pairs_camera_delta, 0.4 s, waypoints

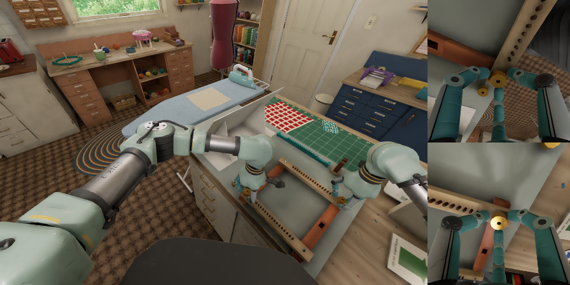R 470 209 606, 0 71 70, 45 63 -64, 35, tips 0 -26 147, 22 13 147, -22 12 146. L 129 186 629, 0 71 70, 7 70 -71, 34, tips 0 25 147, 22 -13 146, -22 -13 147. Base. Head 7 44. Camera 1541, 0 -71 -70

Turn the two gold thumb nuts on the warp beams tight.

R: position x=+1 y=-1 z=+0 rotation rx=+0.0 ry=-0.4 rz=-0.4 grip=-7 thumb thumb_x=+0 thumb_y=+4 thumb_z=+0 index index_x=-4 index_y=-2 index_z=+0 middle middle_x=+3 middle_y=-2 middle_z=+0 | L: position x=+0 y=+0 z=+0 rotation rx=+0.0 ry=-0.4 rz=-0.8 grip=-8 thumb thumb_x=+0 thumb_y=-5 thumb_z=+0 index index_x=-3 index_y=+2 index_z=+0 middle middle_x=+4 middle_y=+3 middle_z=+0 | base forward=+0 left=+0 turn_left=+0.0
